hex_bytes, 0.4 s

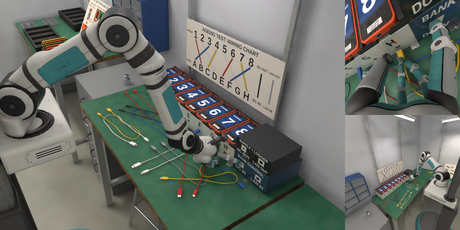R 162 822 914, 56 70 45, -55 71 -44, 2, tips 0 -5 143, 89 -29 145, 8 8 146, -9 7 146, -95 -31 143. Base. Camera 861, -1 57 82, 100 1 0

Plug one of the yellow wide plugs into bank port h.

7E57EC7767A88A18B3FFF800800800800800800800800800800800800800800800800800800
